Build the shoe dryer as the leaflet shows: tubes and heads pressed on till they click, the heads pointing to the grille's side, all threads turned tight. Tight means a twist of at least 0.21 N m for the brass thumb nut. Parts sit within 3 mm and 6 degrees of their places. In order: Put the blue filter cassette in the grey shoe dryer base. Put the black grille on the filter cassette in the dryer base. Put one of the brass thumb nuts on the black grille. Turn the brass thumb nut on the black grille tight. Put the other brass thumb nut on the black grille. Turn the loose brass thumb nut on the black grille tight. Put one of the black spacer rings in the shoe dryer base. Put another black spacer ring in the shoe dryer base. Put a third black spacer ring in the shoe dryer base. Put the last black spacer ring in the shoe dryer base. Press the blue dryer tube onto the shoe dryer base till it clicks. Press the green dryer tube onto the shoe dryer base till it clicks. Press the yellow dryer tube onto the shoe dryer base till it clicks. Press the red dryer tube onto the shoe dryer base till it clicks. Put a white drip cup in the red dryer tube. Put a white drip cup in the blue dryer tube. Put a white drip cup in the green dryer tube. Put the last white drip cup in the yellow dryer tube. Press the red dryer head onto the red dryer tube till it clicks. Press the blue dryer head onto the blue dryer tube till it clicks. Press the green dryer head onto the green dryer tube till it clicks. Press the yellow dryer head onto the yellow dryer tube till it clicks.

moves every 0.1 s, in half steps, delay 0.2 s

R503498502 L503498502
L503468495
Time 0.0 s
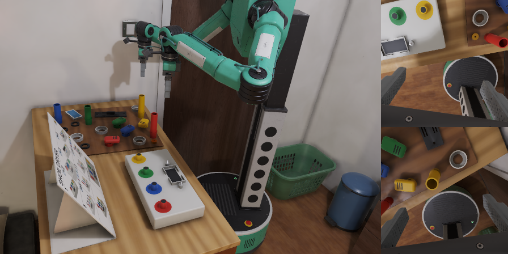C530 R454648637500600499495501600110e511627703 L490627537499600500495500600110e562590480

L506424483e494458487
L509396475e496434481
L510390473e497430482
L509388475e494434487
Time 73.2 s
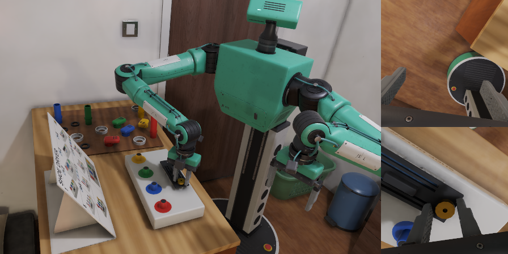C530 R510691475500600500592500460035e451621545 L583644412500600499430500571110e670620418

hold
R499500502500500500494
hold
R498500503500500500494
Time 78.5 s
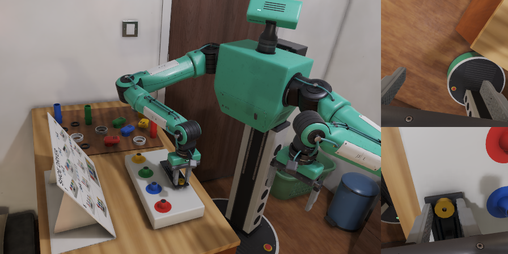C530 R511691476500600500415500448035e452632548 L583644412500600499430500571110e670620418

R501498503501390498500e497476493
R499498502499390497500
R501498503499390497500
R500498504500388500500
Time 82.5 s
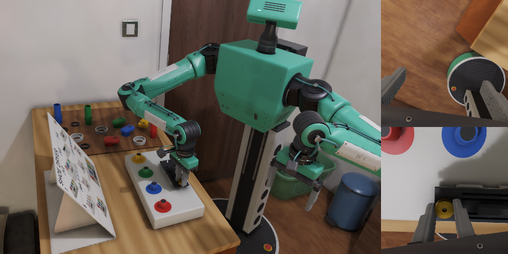C530 R510691475500600500448500585025e455643550 L583644412500600499430500571110e670620418

R501498503500524500500
hold
R501498503500502500504
R501498503500500500511
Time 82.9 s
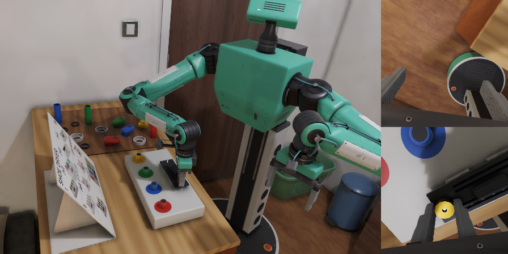C530 R510691475500600500491500600027e456646550 L583644412500600499430500571110e670620418

hold
hold
hold
hold
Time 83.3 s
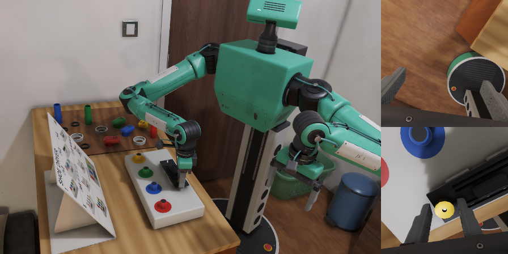C530 R510691475500600500491500600038e456646550 L583644412500600499430500571110e670620418

hold
R498500503
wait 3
R496474507500498500500
R486454510500494500500
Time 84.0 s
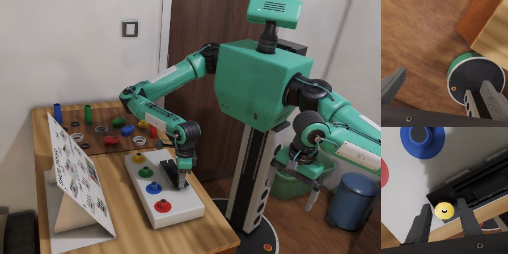C530 R510691475500600500491500600038e456646550 L583644412500600499430500571110e670620418

R468460520500484500500
R452480531500474500512
R438492539500466500500
R434496541501464498500
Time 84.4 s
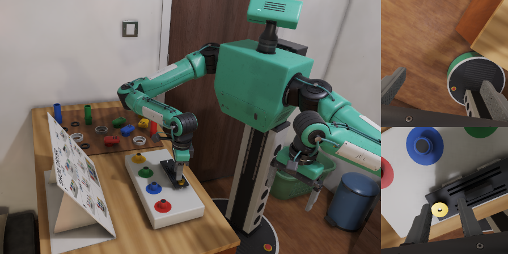C530 R505684478500600500483500598038e453643553 L583644412500600499430500571110e670620418

R433498543501464498500e468476562
R433500543500464500500
R431500542500462500500
R431500542500462500500
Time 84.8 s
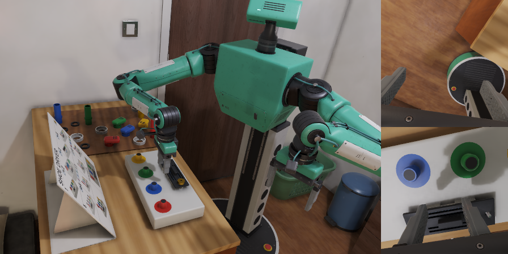C530 R491684487500600500457500590050e446638566 L583644412500600499430500571110e670620418

R430500544500464500500
R433502543501464498500
R433500543501464498500
R432500540500464500500
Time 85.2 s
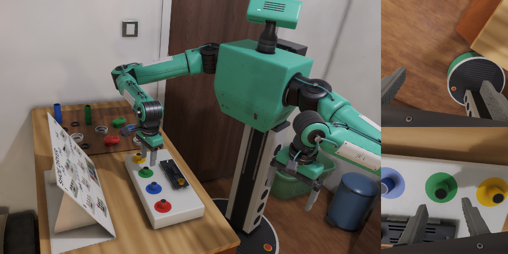C530 R475684496500600500434500575050e441634580 L583644412500600499430500571110e670620418

R432500540500464500500
R431500542500462500500e494478551
R433500543500462500500
R433500543500464500500
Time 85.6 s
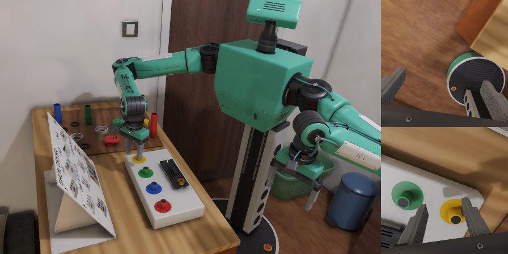C530 R460684504501600500416501554050e439631594 L583644412500600499430500571110e670620418

R431500542500464500500
R431502542500464500500
R432502540500464500500
R434502541500462500500
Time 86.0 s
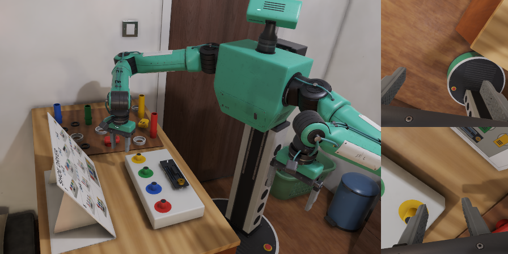C530 R445685513500600500404500528050e439627605 L583644412500600499430500571110e670620418

R434502541500462500500
R432502540500464500500
R432504540500464500500e503488525
R434504541500464500500e502484523
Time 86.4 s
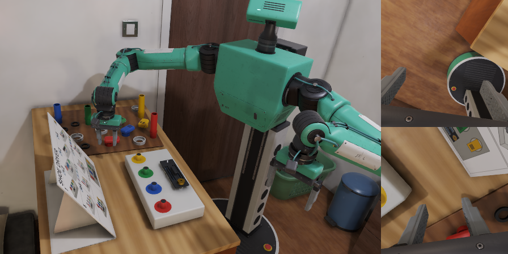C530 R430686522500600500400500500050e440625614 L583644412500600499430501571110e670620418

R431504542500462500500
R432504540500462500500
R434506541500464500500
R434506541500464500500
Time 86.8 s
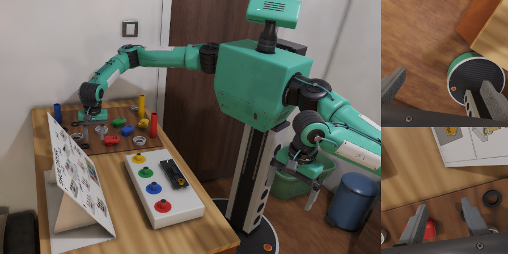C530 R415687531500600500404500473050e441622620 L583644412500600499430501571110e670620418

R435506540500462500500
R432506540500462500500
R432506540500464500500
R432508540498464499500
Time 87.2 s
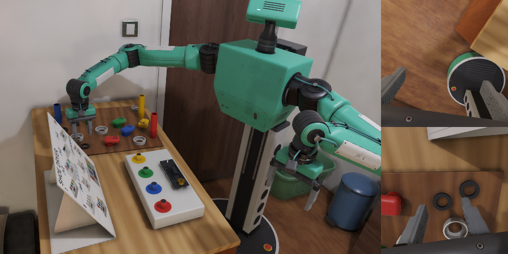C530 R400688540500600500415501447050e441622622 L583644412500600499430501571110e670620418

R435508540498464499500
R434508541499462502500e496496488
R433508538499462502500
R433508538500464500500
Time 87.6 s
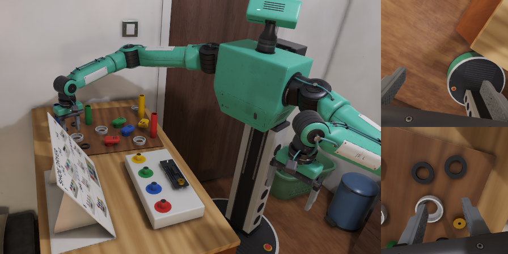C530 R385691549501600500433501426050e441622622 L583644412500600499430501571110e670620418

R444512533500470500500
R457514527499476502500
R479508515499486502500
R494500506
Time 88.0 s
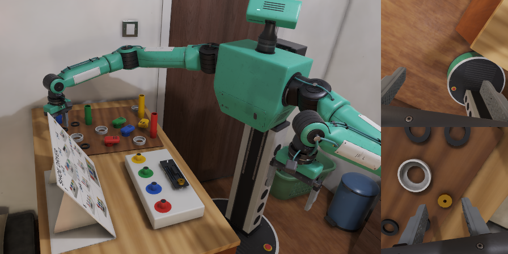C530 R371693557501600500453500412050e440623618 L583644412500600499430501571110e670620418

hold
hold
hold
hold
R503498499
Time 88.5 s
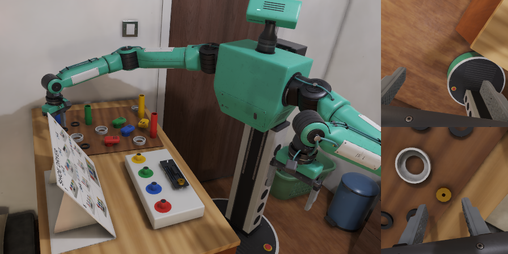C530 R369694558500600500457500410050e440623617 L583644412500600499430501571110e670620418

R504498498
hold
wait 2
R502530504
R504562505
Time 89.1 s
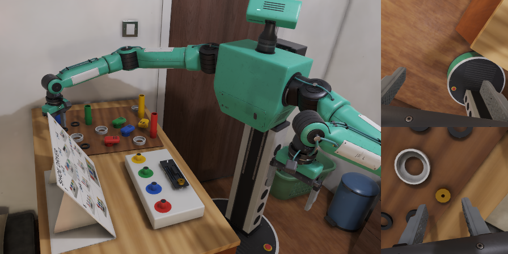C530 R369694557500600500457500410050e440623617 L583644412500600499430501571110e670620418

R502562504
R502544501
R502522501
R503508502
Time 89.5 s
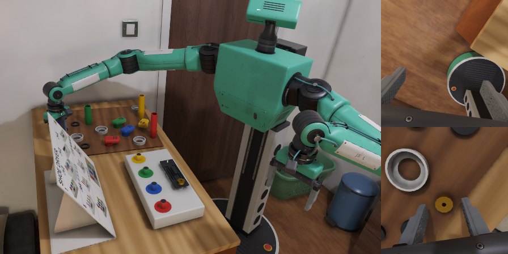C530 R369704558500600500457500410050e441628615 L583644412500600499430501571110e670620418

hold
hold
R502498501500500500460
R502498501500500500460
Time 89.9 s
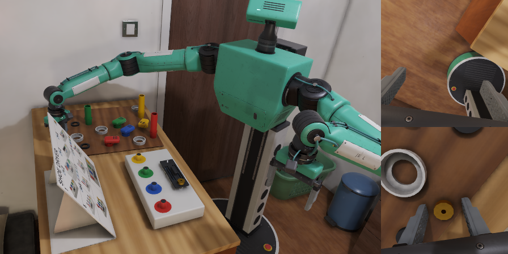C530 R370708558500600500457500410050e441629614 L583644412500600499430501571110e670620418

R502498501500500500460
R502496501500500500473
hold
hold
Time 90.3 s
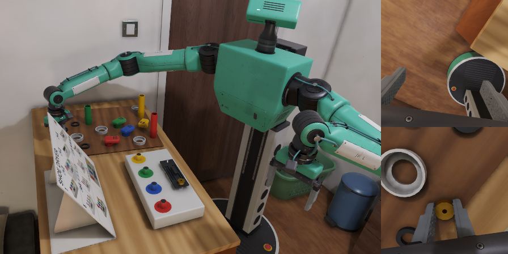C530 R370708558500600500457500410025e441629614 L583644412500600499430501571110e670620418

R502498501
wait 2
R511470497500494500500
R523446493500490500500e497472519
R542448486500482500500
R560464479500472500500
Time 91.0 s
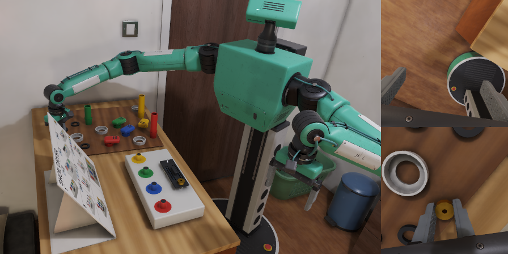C530 R371704557500600500459500409025e441628615 L583644412500600499430501571110e670620418

R573474475500466500500
R577480471498464499500
R580484470499464497500
R580484470501464498500
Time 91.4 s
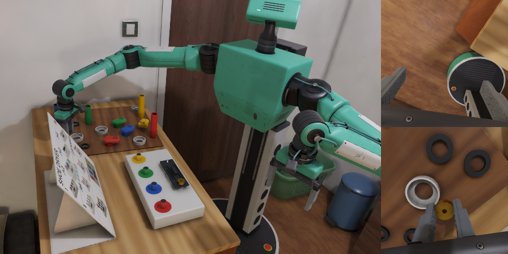C530 R384697552499600500480500402025e442624623 L583644412500600499430501571110e670620418

R582482471500462500500
R582482471498462499500e500488504
R580482470498462499500e498490499
R578482469499464497500
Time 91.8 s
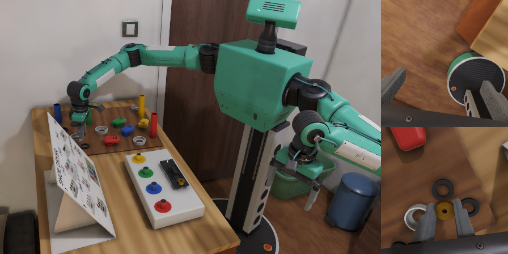C530 R399694546499600500504500400025e443622627 L583644412500600499430501571110e670620418

R579484472501464498500
R580482470500462500500
R580482470498462499500
R579482472498462499500
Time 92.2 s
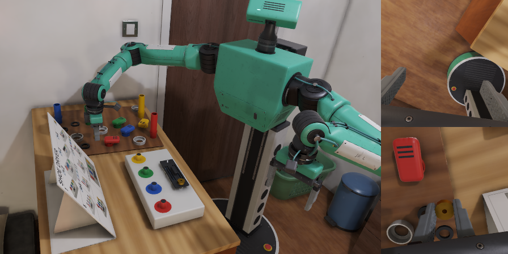C530 R419690538500600500536501407025e443621627 L583644412500600499430501571110e670620418

R579484472500464500500
R580484470501464498500
R580484470501462498500
R577486471498462499500e491500461
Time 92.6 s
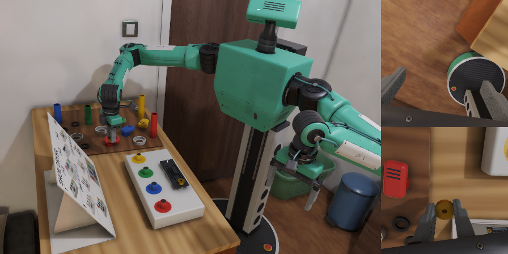C530 R436687531499600500561500420025e442622624 L583644412500600499430501571110e670620418

R579486472498464499500e491498459
R580486470500464500500
R580488470500462500500
R577488471501462498500
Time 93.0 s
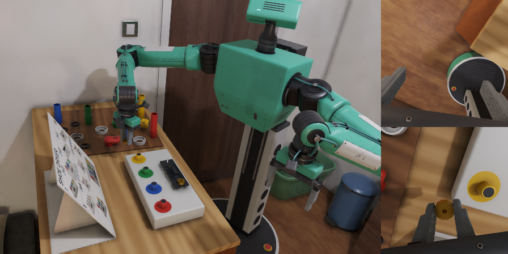C530 R454684524500600500580500441025e440622617 L583644412500600499430501571110e670620418

R576488472501464498500
R579490472498464499500
R579490472498462499500
R578490469500462500500
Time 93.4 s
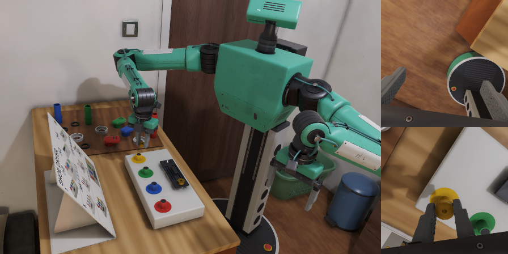C530 R471682517500600501594500466025e438624606 L583644412500600499430501571110e670620418

R578492469500464500500
R576496472498464499500
R566506478499470497500e509508437
R550514484501478498500e507508450
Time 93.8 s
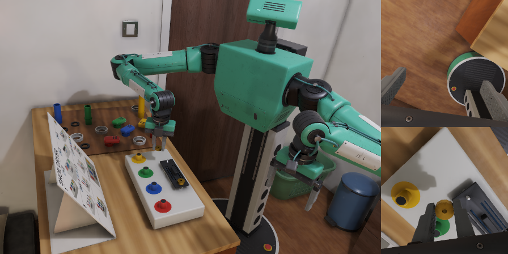C530 R488680510499600500600501494025e438626590 L583644412500600499430501571110e670620418

R526512493500486500500
R507504500
hold
hold
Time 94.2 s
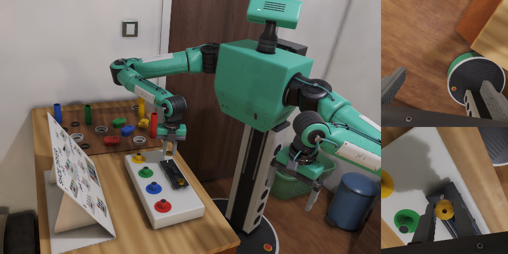C530 R497683507500600501600500509025e440627580 L583644412500600499430500571110e670620418

hold
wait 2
R500500504
hold
hold
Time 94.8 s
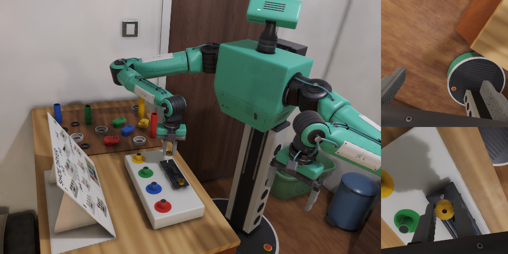C530 R497683507500600500600500509025e440627580 L583644412500600499430500571110e670620418

hold
R495514504
R492528505
R497528505
R501518503
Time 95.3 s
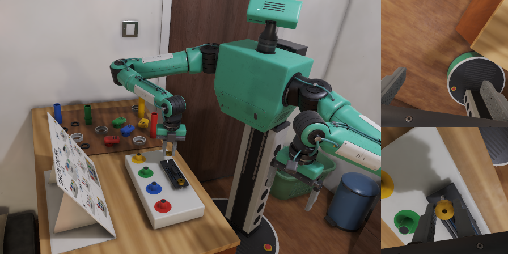C530 R497684507500600500600500508025e440628580 L583644412500600499430500571110e670620418

R502512501
R501510503
R501508503
R501508503
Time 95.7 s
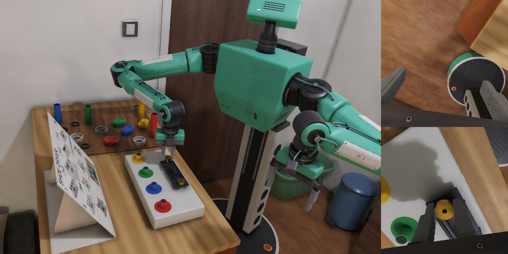C530 R496689507500600500600500508025e440631581 L583644412500600499430500571110e670620418

hold
hold
R499500502498544499504
R499500502497588501500
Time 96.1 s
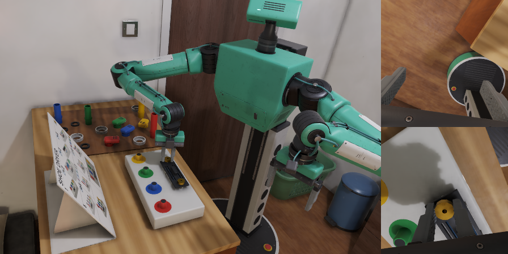C530 R496691507500600500600500508025e441631581 L583644412500600499430501571110e670620418

R499500502499604502500
R499500502499606502500
R499498502499606502500
R499498502499604502500
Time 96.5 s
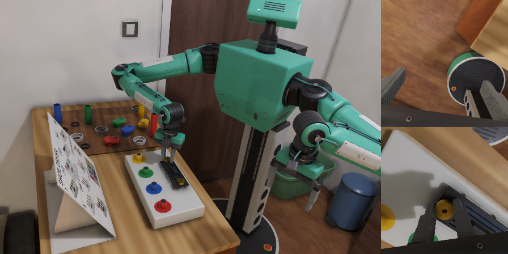C530 R496691507500600500591500458025e441635582 L583644412500600499430500571110e670620418

R499498502501604503500e504516500
R498498503501606503500
R498498503501606503500
R498498503501604503500
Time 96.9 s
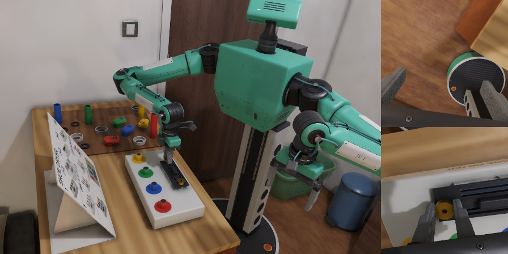C530 R496691507501600500534500406025e443640583 L583644412500600499430500571110e670620418

R498498503501604503500
R498498503501604503500
R498498503501604503500
R498498503501606503500
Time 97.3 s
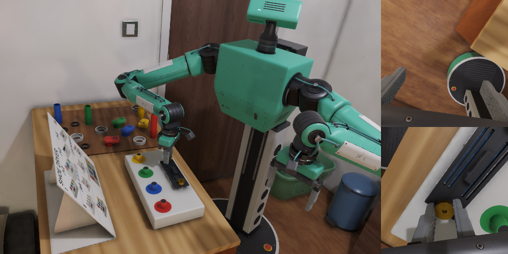C530 R496691507501600500457500410025e445645584 L583644412500600499430500571110e670620418

R500498504501604503500
R500498504499604502500e504508500
R500498504499606502500e497492498
R500498504501604503500e499498497
